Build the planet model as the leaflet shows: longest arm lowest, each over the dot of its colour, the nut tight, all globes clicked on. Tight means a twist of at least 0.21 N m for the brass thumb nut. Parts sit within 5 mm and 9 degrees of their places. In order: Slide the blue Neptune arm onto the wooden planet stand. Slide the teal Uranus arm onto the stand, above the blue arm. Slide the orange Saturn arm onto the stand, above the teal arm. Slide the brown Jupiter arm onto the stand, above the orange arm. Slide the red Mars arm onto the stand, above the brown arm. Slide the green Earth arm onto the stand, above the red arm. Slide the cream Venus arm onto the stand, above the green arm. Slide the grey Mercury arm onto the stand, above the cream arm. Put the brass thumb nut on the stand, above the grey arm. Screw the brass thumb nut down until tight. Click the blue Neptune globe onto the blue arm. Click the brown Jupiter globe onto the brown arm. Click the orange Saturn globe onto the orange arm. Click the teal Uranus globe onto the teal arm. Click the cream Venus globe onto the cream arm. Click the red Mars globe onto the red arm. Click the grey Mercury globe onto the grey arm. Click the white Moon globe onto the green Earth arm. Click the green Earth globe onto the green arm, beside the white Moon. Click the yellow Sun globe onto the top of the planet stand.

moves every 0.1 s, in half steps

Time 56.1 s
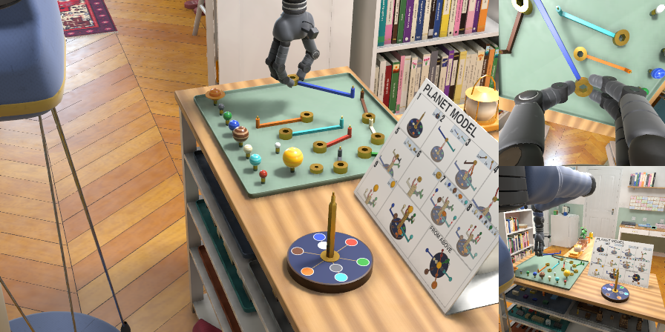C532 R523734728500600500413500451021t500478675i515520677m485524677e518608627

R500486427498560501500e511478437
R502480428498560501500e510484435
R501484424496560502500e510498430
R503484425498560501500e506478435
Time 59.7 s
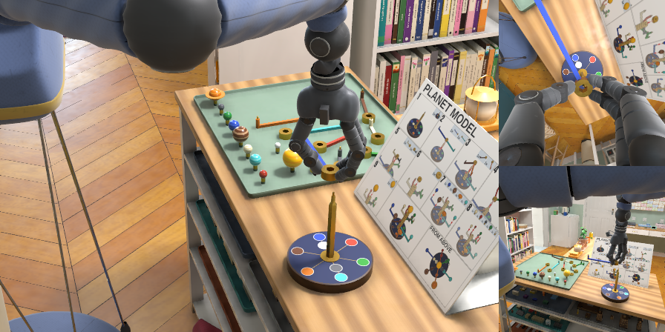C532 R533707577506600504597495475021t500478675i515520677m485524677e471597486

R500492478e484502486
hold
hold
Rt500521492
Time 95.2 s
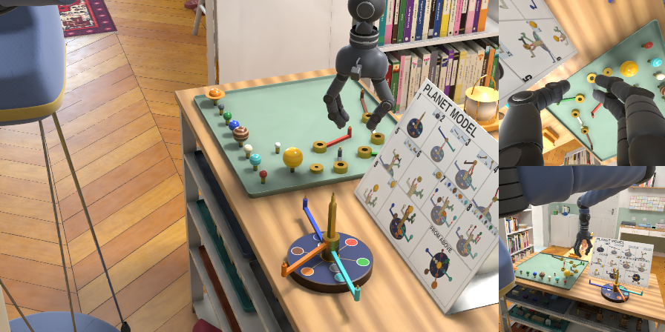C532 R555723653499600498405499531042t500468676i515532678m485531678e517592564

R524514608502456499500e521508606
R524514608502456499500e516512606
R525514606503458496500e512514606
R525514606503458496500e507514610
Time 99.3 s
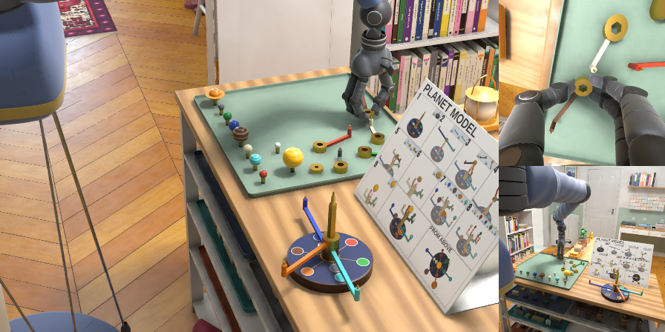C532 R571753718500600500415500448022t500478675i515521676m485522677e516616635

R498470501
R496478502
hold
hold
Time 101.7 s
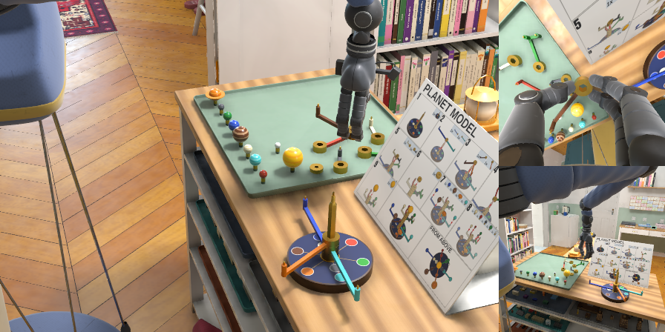C532 R552724642498600500468499405022t500478675i515521676m485522677e513585555

R472474402498472501500e466494408
R470474401499472503500e463516398
R472474402499472503500e460504408
R472476402496470502500e457488421
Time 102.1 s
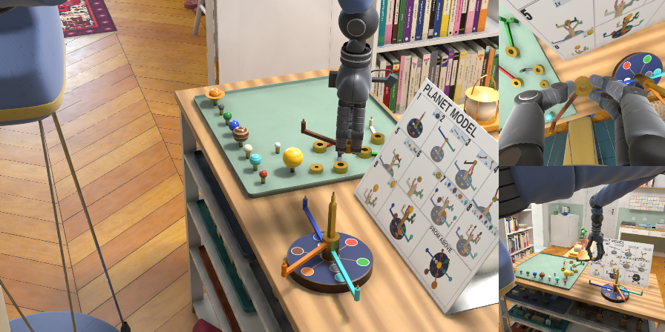C532 R546719620498600499489499401022t500478675i515521676m485522677e504583533

R471476405496470502500e455486426
R470474403499472503500e449494418
R472474402499472503500e445522406
R471476400498472501500e442528408
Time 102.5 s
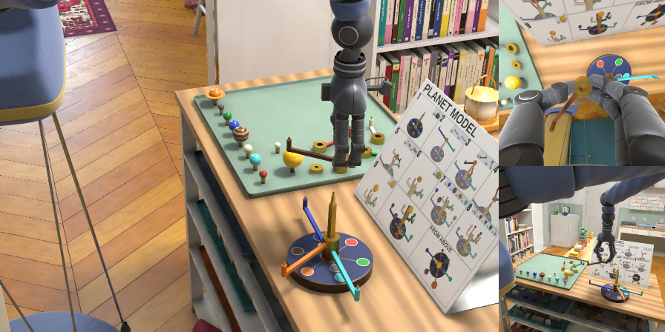C532 R541714598498600498512499401022t500478675i515521676m485522677e493583514

R472476402498476501500e440512423
R472474407498482501500e440502431
R477478425498488501500
R483484446
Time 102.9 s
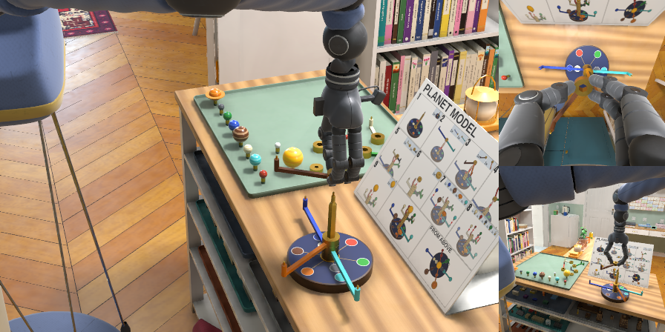C532 R536710578499600498526498403022t500478675i515521676m485522677e479584497

R490490469496498502500
R495494489
hold
hold
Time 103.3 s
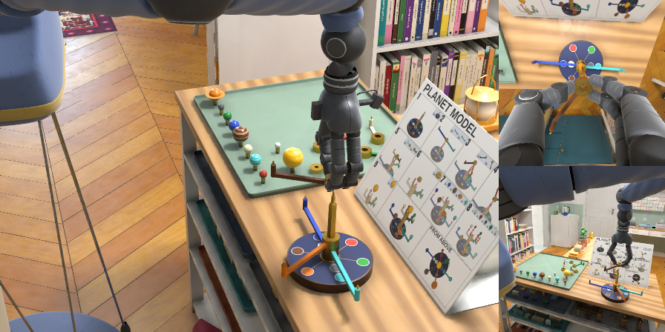C532 R535709574498600497527497404022t500478675i515521676m485522677e477584495

hold
R498508501
R498522501
R498536501503500501500
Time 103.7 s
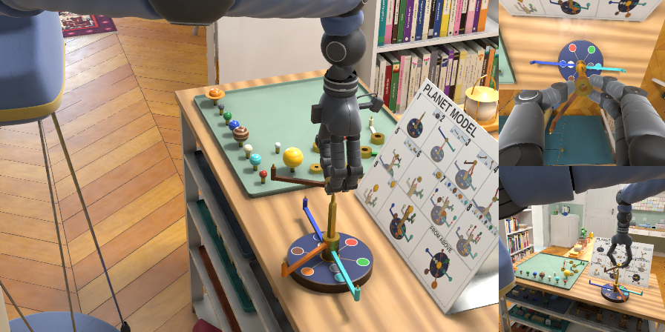C532 R535712573498600496527497404022t500478675i515521676m485522677e478586495

R498544501
R498538501e507522501
R496528502e505512502
R497530504
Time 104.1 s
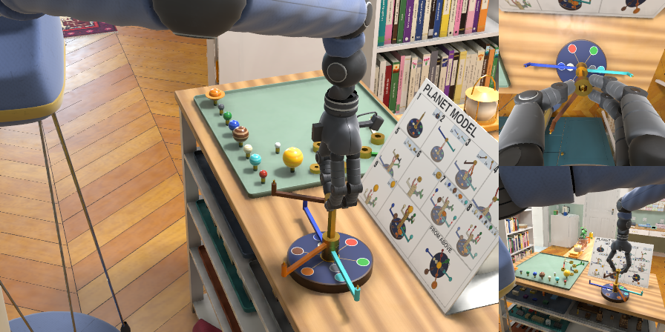C532 R535721574497600498527499404022t500478675i515521676m485522677e479590496

R496538502e507540496
R496550502e504554489
R497558499
R498550501
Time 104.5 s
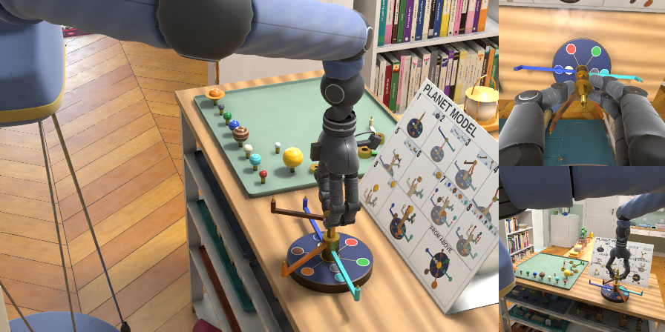C532 R535732573497600498527499404022t500478675i515521676m485522677e481598496

R496538502e505538497
R496524502e497540490
R496516502e495532489
hold
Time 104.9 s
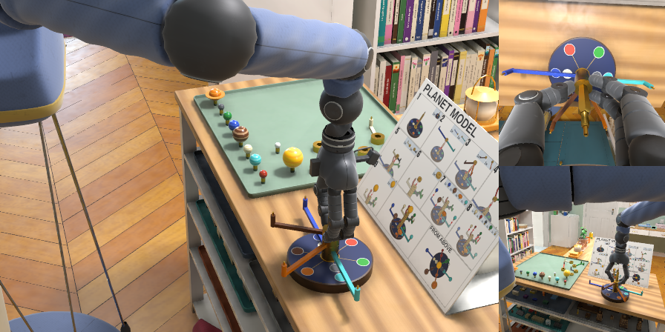C532 R535739574498600498527499404021t500478675i515521676m485522677e482605495

hold
hold
hold
R498498501t500511496i500492498m500490497
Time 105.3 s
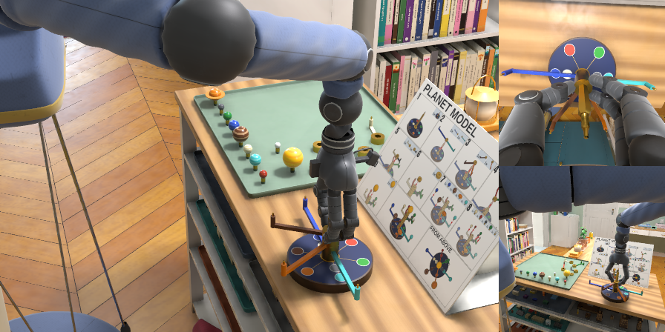C532 R535739574498600498527499404022t500478675i515521676m485522677e482605495

Rt500499500i500499500m500499500
Rt500499500i500501500m500501500
Rt500499500i500502500m500502500
hold
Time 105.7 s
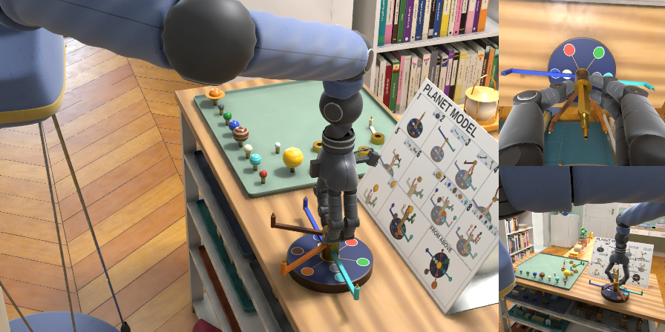C532 R535739574498600498527499404025t500475675i515522677m485524678e482605495

hold
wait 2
R496482502t500494500i500506500m500505500
R496464502t500491501i500508501m500507500
R499444503i500508501
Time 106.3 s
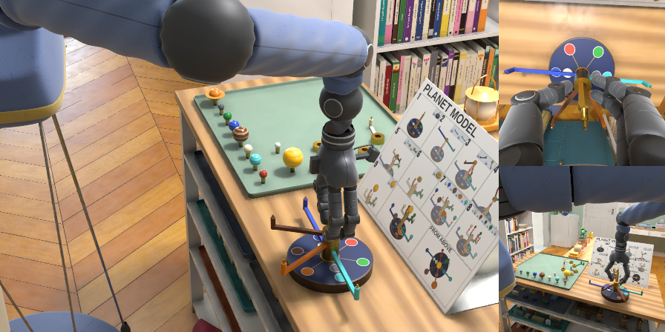C532 R535736573498600498527499404035t500471676i515528677m485529678e481604495

R497426504t500496501i500504501
R497408504m500501500
R497402508e485458492
R492424542e509460513
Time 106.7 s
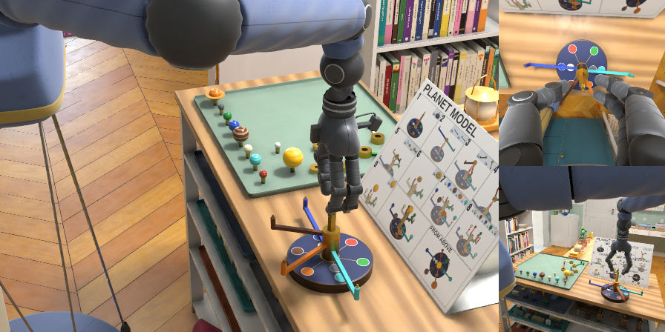C532 R535718574498600498527499404043t500467677i515532678m485532678e477597492

R483456579
R480488601498502501500
R478506606500504500500
R479516604502504499500e553500563
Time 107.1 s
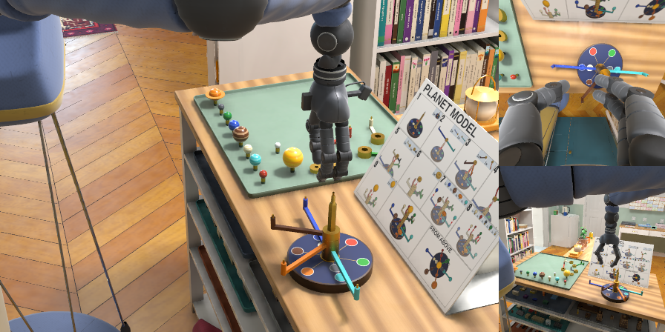C532 R531714593498600498525498403043t500467677i515532678m485532678e487593504

R478518604502504499500
R480518605502504499500
R485520605502504499500
R492522606502504499500e554514578
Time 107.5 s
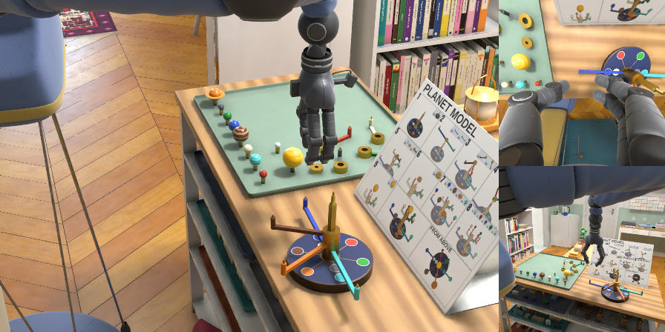C532 R527718616499600498522498403043t500467677i515532678m485532678e500594521

R495522605502504499500e550512585
R500520605502504499500e548518588
R505520602502504499500e543522588
R512518606e540522587
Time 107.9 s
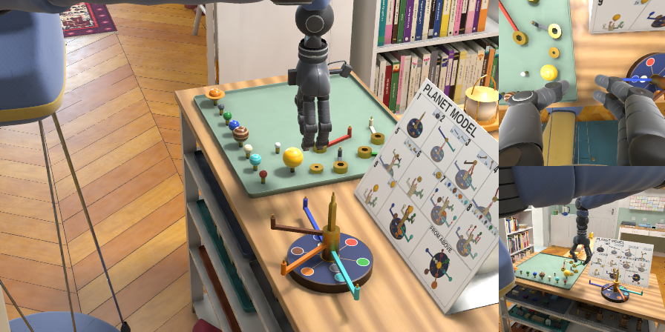C532 R527724638499600498519499402043t500467677i515532678m485532678e511597542

R515522604502504499500e536524587
R520522604e532520593
R522522600501504497500
R524524600503504496500
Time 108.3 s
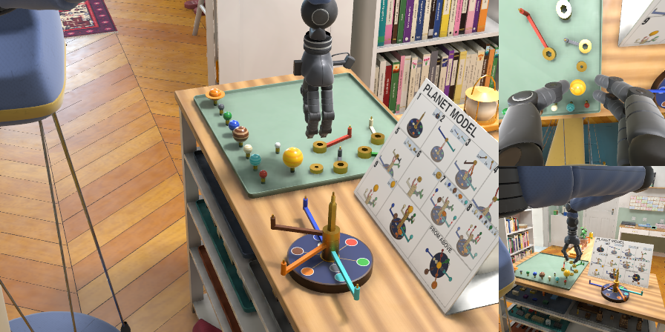C532 R532729661499600499517499401043t500467677i515532678m485532678e518601564

R522532596503504496500
R520544586
R516552574501502497500
R509550547
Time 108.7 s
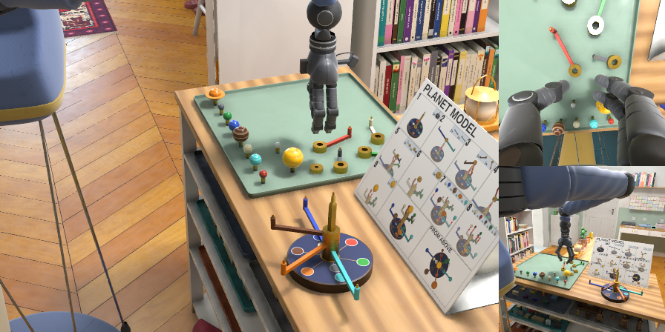C532 R536739680499600499514499401043t500467677i515532678m485532678e522609582

R504538522
R501520506
hold
hold
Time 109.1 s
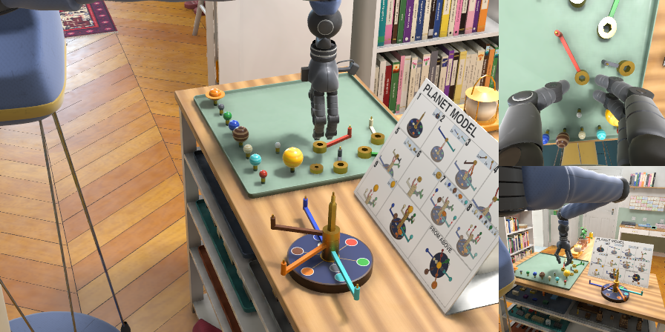C532 R537744682500600500514500401043t500467677i515532678m485532678e522613585

hold
R498514501500502500500
R498532501
R500544500
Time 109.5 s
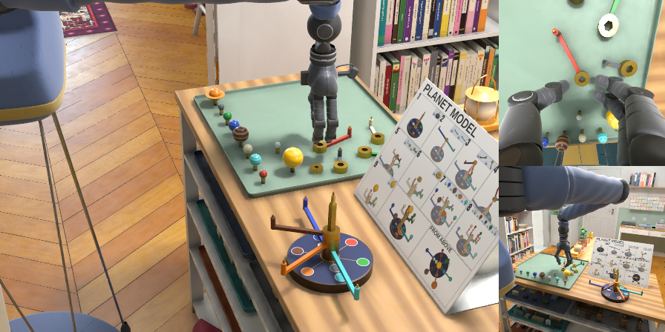C532 R537748682499600500513500401043t500467677i515532678m485532678e522615586

R500544500
R498536501e504522507
R496522502
hold
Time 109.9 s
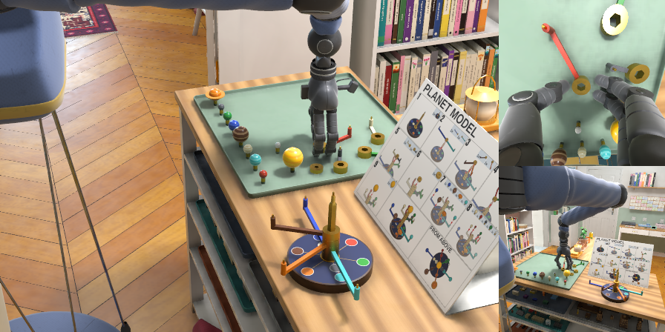C532 R537756682499600500513500401043t500467677i515532678m485532678e522620587

R496502502
hold
Ri500499500
Rt500504500i500496500m500497500
Rt500512500i500488500m500489500
